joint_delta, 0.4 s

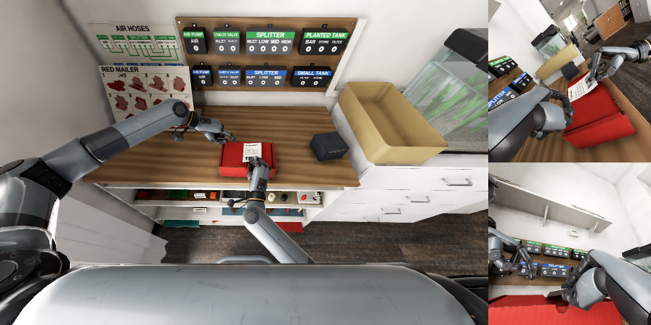R joints -12 13 -47 110 74 52 -50, 501 -32 897, 93 20 -30, 36 -46 81, 0, tips 16 37 123, 24 47 124, 6 44 66, -13 42 59. L joints 46 56 -51 98 101 -50 -43, 580 102 911, 3 -17 -98, -22 96 -17, 0, tips 35 -78 95, 30 -111 120, 6 -40 65, -13 -38 60. Torso joints 680. Base. Head 0 55. Camera 122 0 1424, 57 0 -82, 0 -100 0

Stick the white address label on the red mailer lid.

R500500501500501499500500t503507498i500498499m500501499r500501499 L502496498500496502504500t500500500i500500500m500500500r500500500 B500500500
